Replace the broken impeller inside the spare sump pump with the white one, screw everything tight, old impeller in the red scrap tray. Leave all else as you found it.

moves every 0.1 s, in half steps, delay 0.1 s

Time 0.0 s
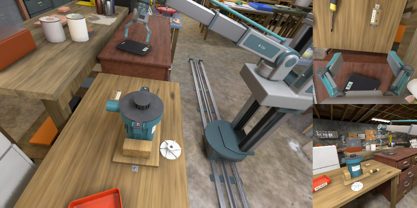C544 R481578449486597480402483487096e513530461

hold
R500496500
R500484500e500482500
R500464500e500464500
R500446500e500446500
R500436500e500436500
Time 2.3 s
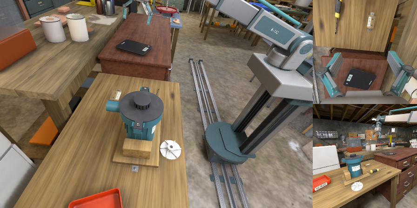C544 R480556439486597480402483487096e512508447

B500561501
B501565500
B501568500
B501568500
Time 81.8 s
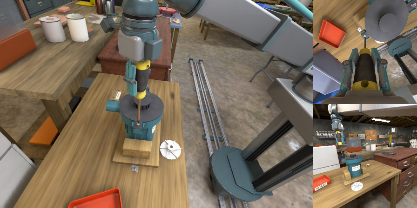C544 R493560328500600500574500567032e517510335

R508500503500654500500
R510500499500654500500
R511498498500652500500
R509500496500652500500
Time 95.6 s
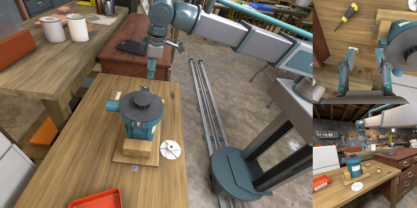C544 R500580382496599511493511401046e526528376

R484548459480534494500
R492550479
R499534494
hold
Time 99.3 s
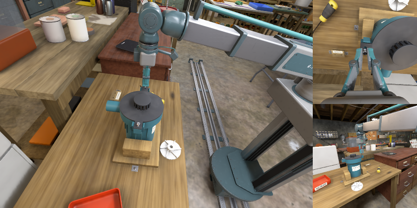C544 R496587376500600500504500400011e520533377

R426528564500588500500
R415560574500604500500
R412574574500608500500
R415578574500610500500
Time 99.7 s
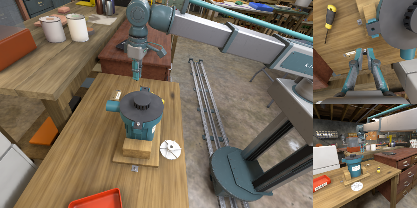C544 R484592386500600500455500411011e507539387

R418582573500610500500
R420586570500610500500
R424592567500610500500
R425594566502610501500
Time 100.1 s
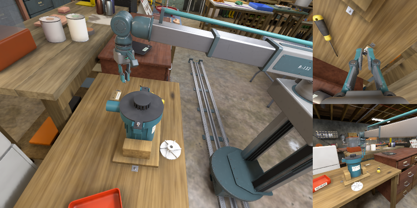C544 R470606399500600499410500456011e493552398

R426596564502610501500
R430598562502604501500
R436598556500596500500
R455596540500570500500
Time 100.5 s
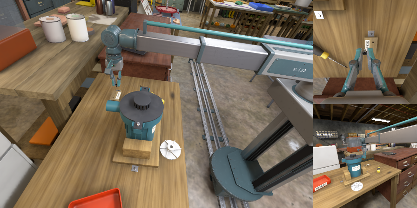C544 R459620408500600500401500511011e484563405

R473588523500544500500
R489576510
R496558502
R499536502
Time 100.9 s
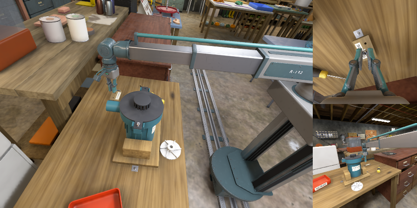C544 R453637414500600500409501542011e477579410

R500516500
hold
hold
hold
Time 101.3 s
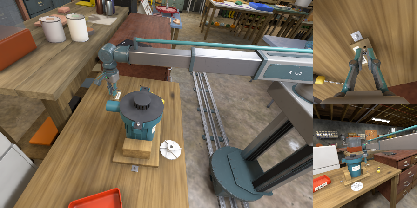C544 R453640414500600500409500542011e477581411

R500504500
R500508500
R500512500
R500514500
R500514500
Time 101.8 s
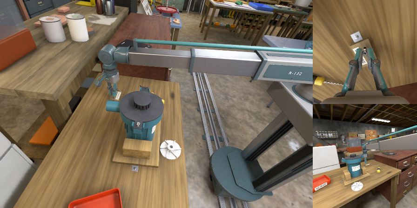C544 R453642414500600500409500542011e477582410

R500514500
R500514500
R500514500
R500514500
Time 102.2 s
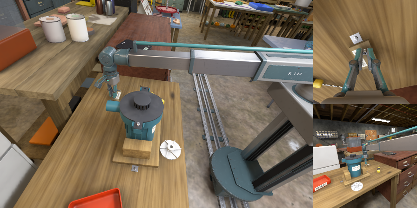C544 R453644414500600500409500542011e477584410

R500514500
R500512500
R500500500
hold
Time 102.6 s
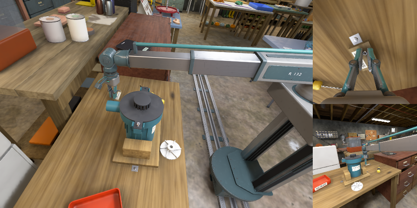C544 R453645414500600500409500542011e477586410

hold
hold
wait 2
R500500500500500500511
hold
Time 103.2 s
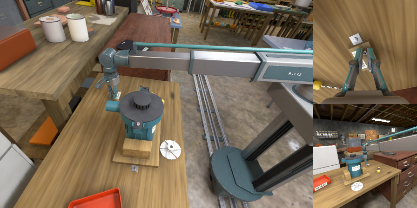C544 R453645414500600500409500542011e477586410

hold
hold
hold
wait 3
R500482500
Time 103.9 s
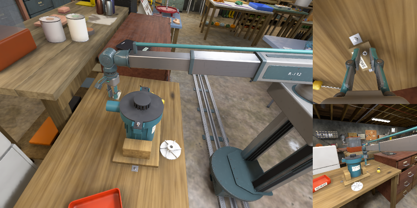C544 R453645414500600500409500542022e477586410

R501462498
R504430490500502500500
R511408479500504500500
R521394456500506500500
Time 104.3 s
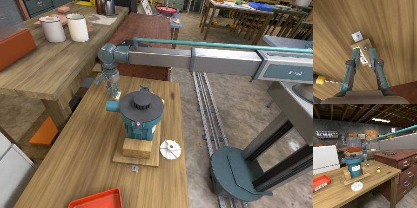C544 R453638413500600500410500543022e478581410

R530388438500508500500
R537390424500510500500
R540390419500510500500
R541392417500510500500
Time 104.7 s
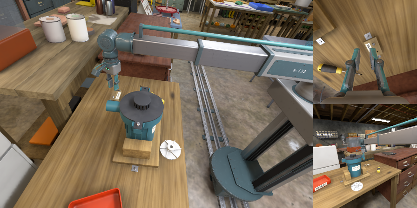C544 R459617401500600500412500548022e484560399

R541392417500510500500
R541394414500512500500
R542396413500512500500
R544402409500512500500
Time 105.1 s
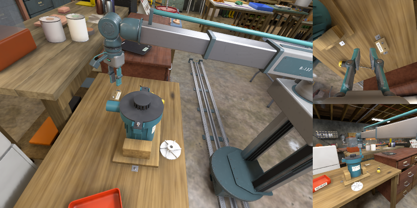C544 R465601388500600500415500553022e489548389

R547408404500510500500
R550418399498512499500
R553428391498512499500
R554440385498512499500
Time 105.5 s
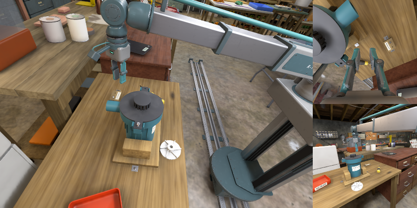C544 R474584369500600500419500559022e499531371

R558456380500512500500
R561474375500512500500
R562490373500512500500
R562500373500510500500
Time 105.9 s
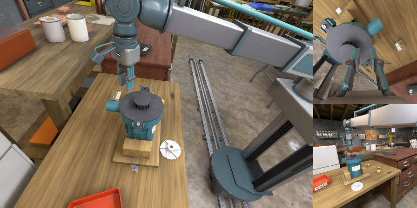C544 R484578348499600500424499565022e509526352

R560508377498510499500
R551526395498508499500
R540544419498506499500
R523554453500504500500
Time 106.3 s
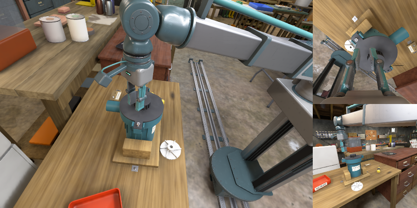C544 R492580331500600500427500568022e516527339

R510550478
R502532494
hold
hold
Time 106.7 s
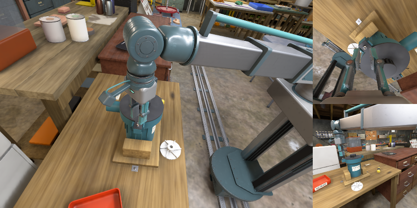C544 R494588327500600500428500569022e518535334

hold
R502514501
R502526501
R502534501
R500528500
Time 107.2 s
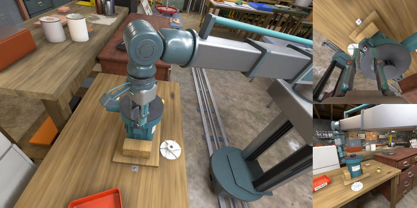C544 R495591327500600500428500569022e519538334

R499518502
R500510500
hold
hold
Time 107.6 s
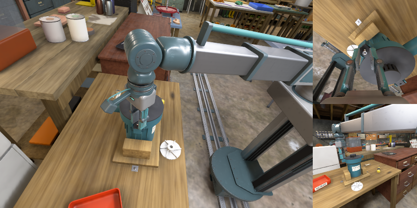C544 R494594327500600500428500569022e519540334

R500500500
hold
R500500500500500500485
hold
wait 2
